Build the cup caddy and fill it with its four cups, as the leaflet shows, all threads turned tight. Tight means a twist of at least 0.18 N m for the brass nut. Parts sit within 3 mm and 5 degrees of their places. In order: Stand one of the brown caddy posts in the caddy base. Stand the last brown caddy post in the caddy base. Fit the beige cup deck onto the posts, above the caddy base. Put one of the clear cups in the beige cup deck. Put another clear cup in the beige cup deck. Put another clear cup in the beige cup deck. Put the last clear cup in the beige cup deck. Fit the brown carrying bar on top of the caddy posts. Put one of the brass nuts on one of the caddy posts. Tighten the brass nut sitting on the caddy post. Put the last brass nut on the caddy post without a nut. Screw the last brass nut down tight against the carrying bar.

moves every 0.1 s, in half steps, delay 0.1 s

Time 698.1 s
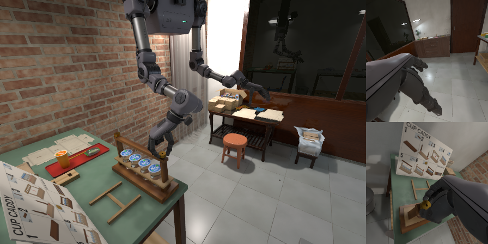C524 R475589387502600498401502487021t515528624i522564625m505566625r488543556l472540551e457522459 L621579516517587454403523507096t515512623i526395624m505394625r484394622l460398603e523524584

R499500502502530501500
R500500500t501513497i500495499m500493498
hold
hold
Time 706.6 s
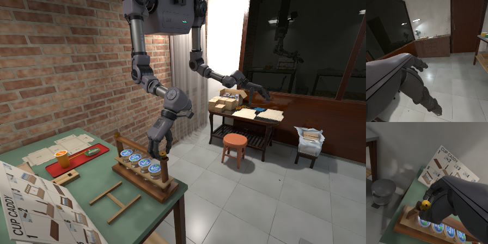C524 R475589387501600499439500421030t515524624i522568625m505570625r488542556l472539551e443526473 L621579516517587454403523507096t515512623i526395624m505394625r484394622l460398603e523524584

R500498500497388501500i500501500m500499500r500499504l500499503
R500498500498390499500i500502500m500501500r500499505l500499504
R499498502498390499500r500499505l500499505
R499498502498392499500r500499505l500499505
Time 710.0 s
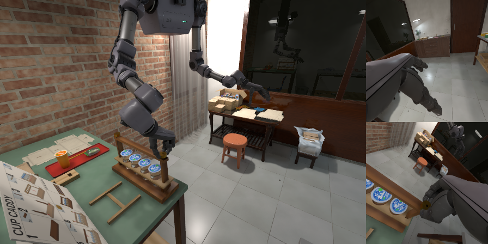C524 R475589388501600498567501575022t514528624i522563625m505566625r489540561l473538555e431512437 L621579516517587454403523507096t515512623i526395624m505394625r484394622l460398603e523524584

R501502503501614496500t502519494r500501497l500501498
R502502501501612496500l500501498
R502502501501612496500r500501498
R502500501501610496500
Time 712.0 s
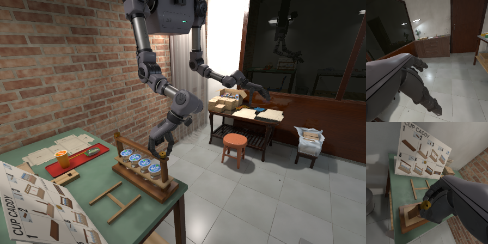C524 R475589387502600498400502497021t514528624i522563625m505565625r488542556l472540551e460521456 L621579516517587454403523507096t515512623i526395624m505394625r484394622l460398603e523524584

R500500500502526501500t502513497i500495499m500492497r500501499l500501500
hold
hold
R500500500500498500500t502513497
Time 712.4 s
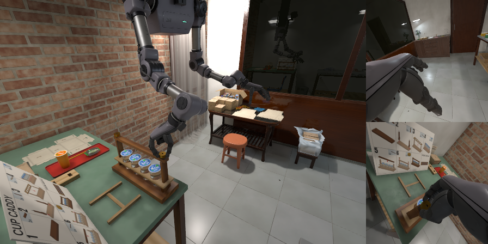C524 R475589387501600498401501515022t515527624i522563625m505565625r488543555l472540551e462520453 L621579516517587454403523507096t515512623i526395624m505394625r484394622l460398603e523524584

R500500500500492500500t501506499i500498500m500496499
R500498500500482500500t499500500i500501500m500500501
R500500500500464500500t500499500m500501500
R502500501498442499500
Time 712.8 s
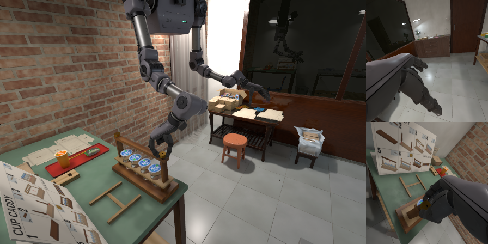C524 R475589387501600498400501509023t515526624i522564625m505566626r488543555l472541551e461520454 L621579516517587454403523507096t515512623i526395624m505394625r484394622l460398603e523524584

R502500501497418501500t500499500i500501500m500501500
R501500503499400502500i500502500m500502500
R501502503498392503500t499497500i500503500m500504500
R502500501497390501500
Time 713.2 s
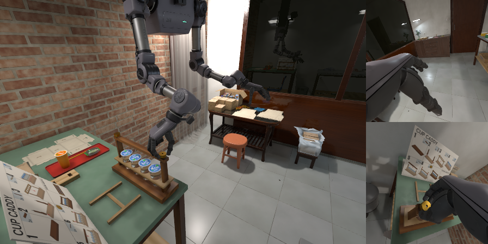C524 R475589387502600499410501457027t515525625i522565625m505568626r488543555l472541551e453524466 L621579516517587454403523507096t515512623i526395624m505394625r484394622l460398603e523524584

R501500503497388501500i500502500m500501500r500500501
R499500502497392501500t500500499i500502500r500498505l500498504
R499500502497392501500t500501500i500502500r500499505l500499504
R502498501497390501500r500499505l500499504
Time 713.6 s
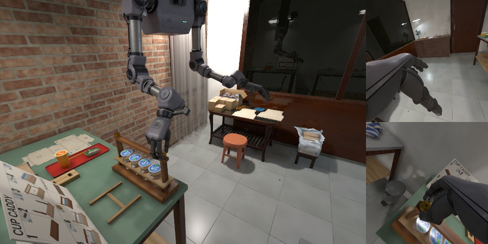C524 R475589388501600499466499406032t514523624i522568625m505570626r488542557l472540552e435526476 L621579516517587454403523507096t515512623i526395624m505394625r484394622l460398603e523524584

R499498502497388501500r500499505l500499504
R499498502498390499500r500499505l500499504
R497498501498394499500l500499503
R498498499498398499500
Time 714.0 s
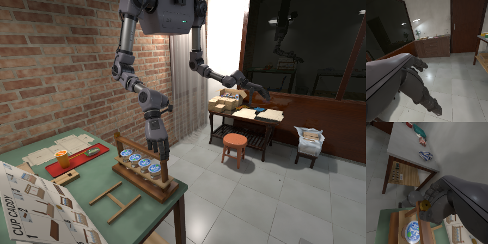C524 R475589388500600498541498409031t515523624i523570625m505570626r489540564l473538558e418521474 L621579516517587454403523507096t515512623i526395624m505394625r484394622l460398603e523524584

R498500499500402500500
R500498500500400500500
R498496499500396500500
R498498499502394501500
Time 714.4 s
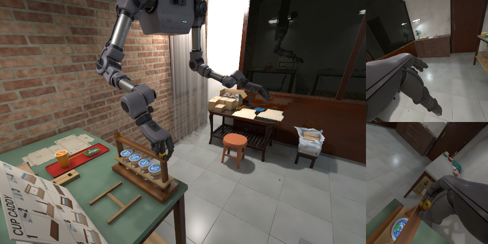C524 R475590388500600497591499458031t515523624i523570625m505570626r489541565l473538559e408514460 L621579516517587454403523507096t515512623i526395624m505394625r484394622l460398603e523524584

R499496497502390501500
R501496498502388501500
R498496499500388500500
R501498498502388501500
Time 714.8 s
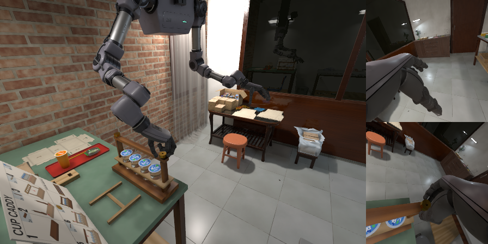C524 R474590388501600497595500532031t515523624i523570625m505570626r489541565l473538559e416511444 L621579516517587454403523507096t515512623i526395624m505394625r484394622l460398603e523524584

R501498498501400503500
R503496499501416503500
R499498502502444504500
R500498500502474504500
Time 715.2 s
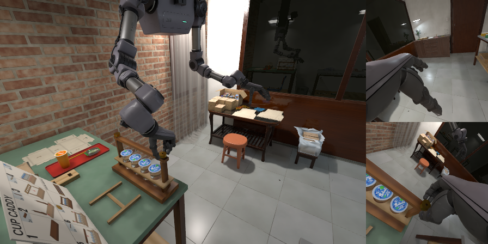C524 R474589388502600497551501586031t515523624i523570625m505570626r489541565l473538559e436512435 L621579516518587454403523507096t515512623i526395624m505394625r484394622l460398603e523524584

hold
hold
R500500500500500500500t500501500m500499500
Rt500504500i500497500m500495500
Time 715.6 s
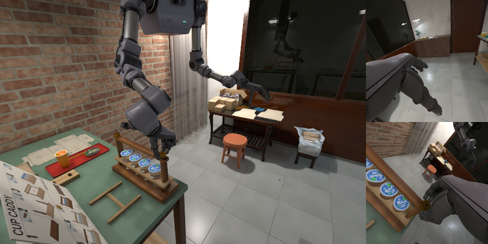C524 R474589388501600498541501591031t515523624i523570625m505570626r489541565l473538559e441511434 L621579516517587454403523507096t515512623i526395624m505394625r484394622l460398603e523524584

Rt500505500i499493500m500494500
Rt500505500i500496500m500497500
Rt501500500i500495500m500500499
Rt501505499i500498500m500496499
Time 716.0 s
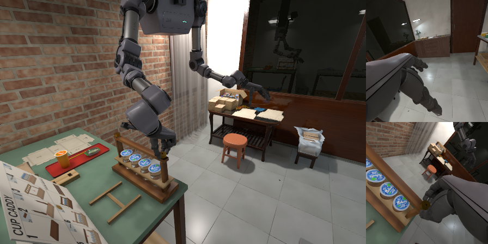C524 R474589388501600498541501591024t515526625i522565626m505567626r489541565l473538559e441511434 L621579516517587454403523507096t515512623i526395624m505394625r484394622l460398603e523524584

Rt501513496i500495498m500492497r500500498l500500498
Rt501519494i499493497m500490496r500500497
Rt501515496i500494498m500492497l500500497
R500500500500516500500r500500497
R500500500501544498500m500491497r500500497l500500498
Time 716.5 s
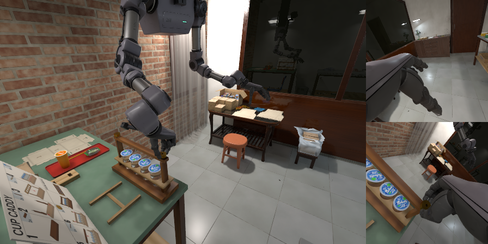C524 R474589388501600498541501591022t515528624i522564625m505566625r489541563l473538556e441511434 L621579516517587454403523507096t515512623i526395624m505394625r484394622l460398603e523524584

R499500502501574498500l500500498
R499500502501596498500t502517495i499493498m500490496r500501497l500500498
R501500503501608498500t502519495i499492498m500489496l500501498
R501500503502610497500t502520494i499491498r500501497l500501498
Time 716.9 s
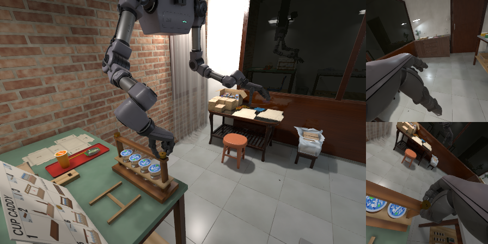C524 R474589388500600498583501556022t514528624i522564625m505566625r488541559l473538554e426512439 L621579516517587454403523507096t515512623i526395624m505394625r484394622l460398603e523524584

R501500503501612496500r500501498l500501498
R502500501501612496500t503519494r500501498
R502502501501612496500r500501499l500501499
R503502502501606496500
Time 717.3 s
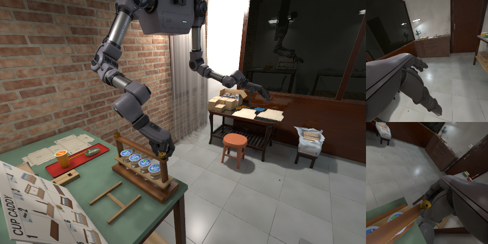C524 R475589388500600499598499480022t514528624i522564625m505566626r488543556l472539552e409512451 L621579516517587454403523507096t515512623i526395624m505394625r484394622l460398603e523524584

R503500502499602497500
R503500499498602499500
R503500499498604499500
R501500498498606499500
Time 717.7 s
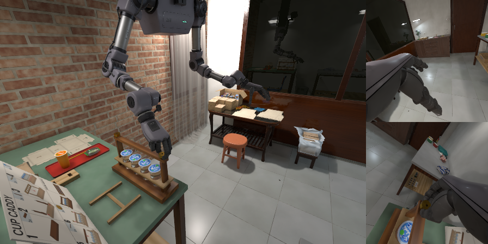C524 R475589388501600499560499420021t514529624i522564625m505566626r488543556l472540551e412518468 L621579516517587454403523507096t515512623i526395624m505394625r484394622l460398603e523524584

R501502498498608499500
R501502498500612500500
R501500498500614500500
R499500497500612500500
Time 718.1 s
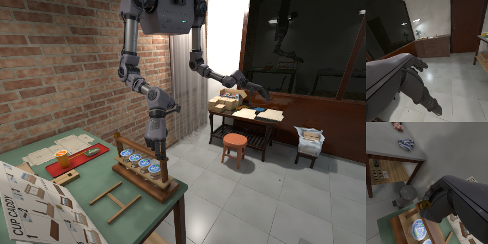C524 R475589388502600499478499402021t515529624i522564625m505566626r488543556l472540551e432525477 L621579516517587454403523507096t515512623i526395624m505394625r484394622l460398603e523524584

R499500497500612500500
R499500497503612499500
R498500499503614499500
R498500499503614499500
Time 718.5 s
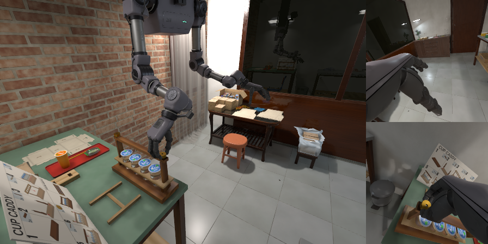C524 R475589387503600498416501446021t515529624i522564625m505566626r488543556l472540551e450525468 L621579516517587454403523507096t515512623i526395624m505394625r484394622l460398603e523524584

R497500501503608499500
R497500501502592501500
R499500502503572502500
R500500500503538502500
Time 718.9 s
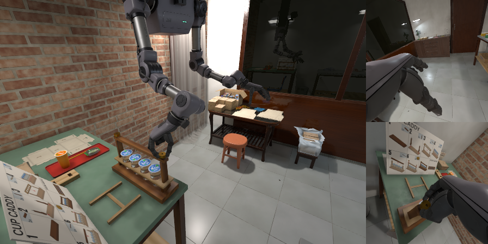C524 R475589387502600497400502504021t515528624i522564625m505566626r488543556l472540551e459522457 L621579516517587454403523507096t515512623i526395624m505394625r484394622l460398603e523524584

R499500502503514499500
R499500502
R500500500500500500500
R500500500
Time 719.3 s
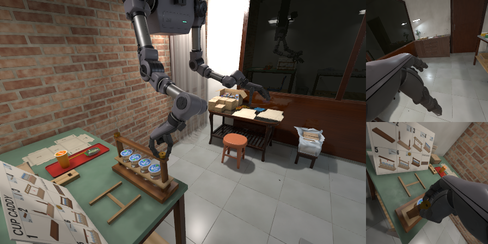C524 R475589387502600498401502515022t515528624i522564625m505566626r488543556l472540551e461520453 L621579516517587454403523507096t515512623i526395624m505394625r484394622l460398603e523524584

hold
R500500500500498500500t501513497i500494498m500493498
R500500500500492500500t500503500i500499500m500498500
R500500500500480500500t500499500i500501500m500501500
R500502500500460500500
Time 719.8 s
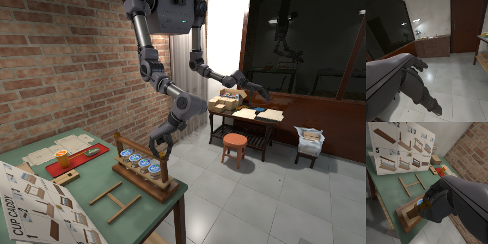C524 R475589387501600498401501513023t515527625i522564625m505566626r488543556l472540551e461520453 L621579516517587454403523507096t515512623i526395624m505394625r484394622l460398603e523524584

R502502501500436500500i500501500m500501500
R501502503497412501500t500500499i500501500m500501500
R501500503496396502500t500497500i500504500m500504500
R501500503496392502500t500496500
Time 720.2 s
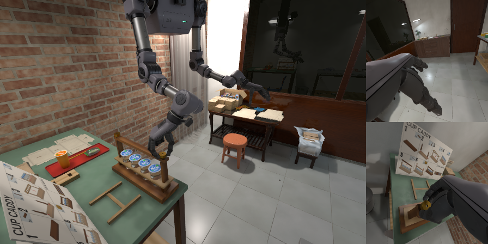C524 R475589387502600499404501471026t515526624i522566626m505568626r488543556l472540551e455524463 L621579516517587454403523507096t515512623i526395624m505394625r484394622l460398603e523524584

R502500501499388502500
R500500500497388501500t500499500i500502500r500498504l500499503
R499500502497390501500t500501500r500499505l500499504
R499498502497390501500t500501500m500499499r500499505l500499505
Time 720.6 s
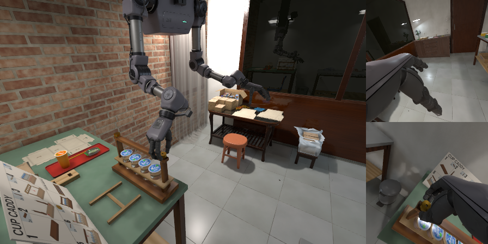C524 R475590387501600499453500412033t515522624i523570626m505571626r488542557l472539552e439526475 L621579516517587454403523507096t515512623i526395624m505394625r484394622l460398603e523524584

R501498503497390501500r500499505l500499504
R499498502497388501500r500499505l500499504
R499498502498390499500r500499504
R498498499498394499500
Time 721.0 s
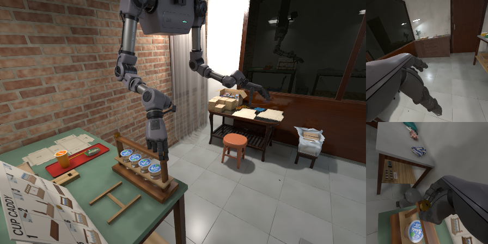C524 R475590388500600498538498407032t515523624i523571626m505570625r489540565l473538559e417521474 L621579516517587454403523507096t515512623i526395624m505394625r484394622l460398603e523524584

R498498499498398499500
R498498499500400500500
R498498499502400501500
R498498499500394500500
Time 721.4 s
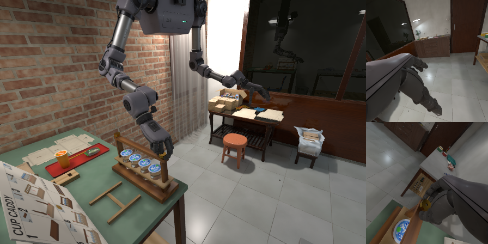C524 R475590388500600498585498448032t515523624i523571626m505570625r489540566l473538559e409516463 L621579516517587454403523507096t515512623i526395624m505394625r484394622l460398603e523524584

R500496500500392500500
R500496500500388500500
R501496498502388501500
R499498497502386501500
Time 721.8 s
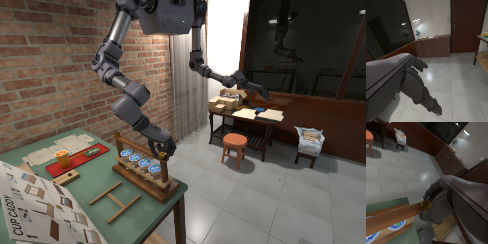C524 R474590388501600497598500520032t515523624i523571626m505570625r489540566l473538559e413511447 L621579516517587454403523507096t515512623i526395624m505394625r484394622l460398603e523524584

R501496498501390503500
R501496498501402503500
R501498498502422504500
R500498500502450504500
